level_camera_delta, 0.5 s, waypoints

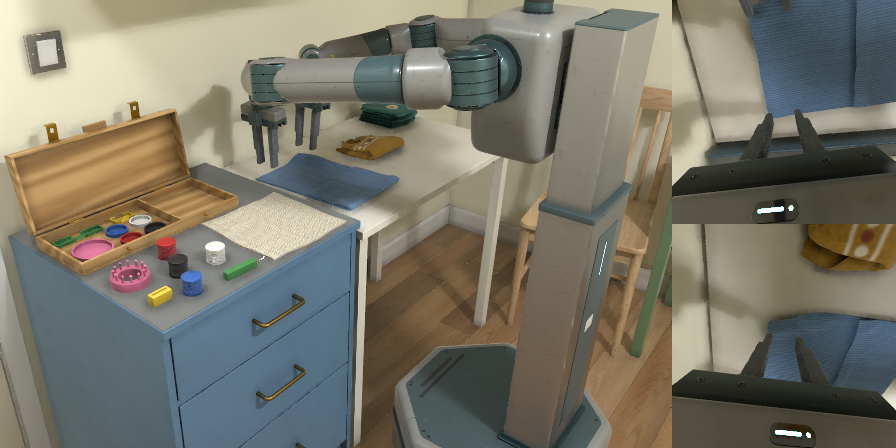R -84 720 1919, -7 100 -6, 81 2 -59, 43. L -189 721 1779, 4 100 5, 81 0 -59, 40. Base. Camera 1548, 0 46 89, 100 -1 0

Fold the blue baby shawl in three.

R479520482492500504500 L494519500504500496500 B500500500
